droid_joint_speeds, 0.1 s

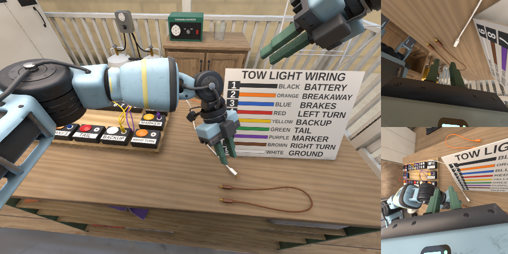R joints 141 48 -89 103 -69 67 -129, 525 -138 1213, 35 51 -78, 22 -86 -46, 21. L joints 117 10 -99 85 -55 68 -71, 418 -81 971, -39 -38 -84, 69 -73 1, 26. Torso joints 435. Base. Head 5 47. Camera 178 6 1345, 68 6 -73, 8 -100 0

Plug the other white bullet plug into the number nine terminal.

[0.09, 0.70, -0.08, 0.17, 0.51, 0.36, -0.19, 0.81, -0.38, -0.32, -0.10, -0.54, -0.07, -0.02, -0.41, 0.76, 0.005, 0.000, 0.000, 0.00, 0.00, 0.00]
